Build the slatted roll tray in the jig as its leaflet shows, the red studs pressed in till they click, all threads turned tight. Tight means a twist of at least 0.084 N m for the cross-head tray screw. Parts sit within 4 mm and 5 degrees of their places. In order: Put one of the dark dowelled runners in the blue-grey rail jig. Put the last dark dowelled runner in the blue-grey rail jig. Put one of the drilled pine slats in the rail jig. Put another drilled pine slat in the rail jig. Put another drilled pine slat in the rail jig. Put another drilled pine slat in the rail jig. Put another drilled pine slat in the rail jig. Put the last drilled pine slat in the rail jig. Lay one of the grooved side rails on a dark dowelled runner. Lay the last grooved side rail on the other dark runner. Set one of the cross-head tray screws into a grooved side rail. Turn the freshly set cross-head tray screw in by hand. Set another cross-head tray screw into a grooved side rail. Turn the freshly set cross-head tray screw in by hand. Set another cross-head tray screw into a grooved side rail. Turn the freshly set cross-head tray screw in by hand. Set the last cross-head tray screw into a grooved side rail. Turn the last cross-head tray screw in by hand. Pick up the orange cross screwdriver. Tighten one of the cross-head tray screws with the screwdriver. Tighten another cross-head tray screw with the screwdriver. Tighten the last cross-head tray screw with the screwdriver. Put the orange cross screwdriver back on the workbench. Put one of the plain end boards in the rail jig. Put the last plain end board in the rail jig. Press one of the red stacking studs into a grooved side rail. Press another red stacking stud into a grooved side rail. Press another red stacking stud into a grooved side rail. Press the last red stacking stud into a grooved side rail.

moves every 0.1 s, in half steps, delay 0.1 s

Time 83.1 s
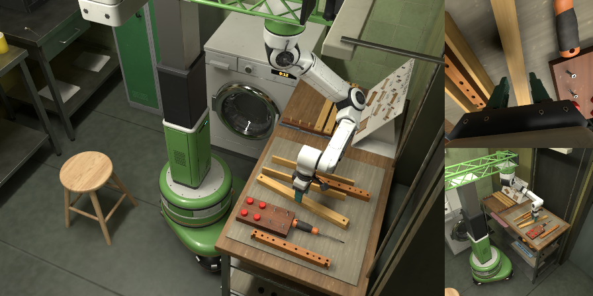C547 R577850512500600500442501418044e625784578

hold
hold
R500504500
R499510498
R499510498
hold
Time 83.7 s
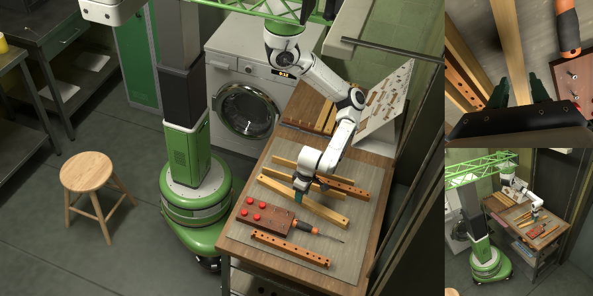C547 R577851512500600500442500418044e625784579

R500506500
R500508500500500500460
R500506500500500500460
R500502500500500500460
hold
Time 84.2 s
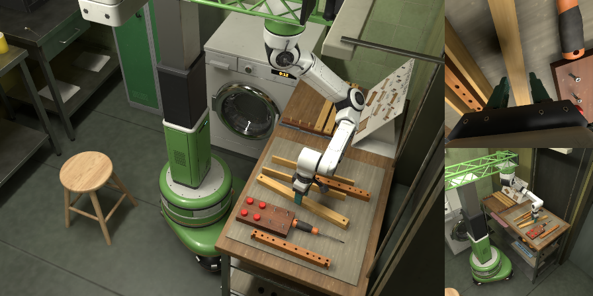C547 R577853511500600500442500418044e625784579

hold
R500498500500500500464
hold
hold
R500500500
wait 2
R500484500
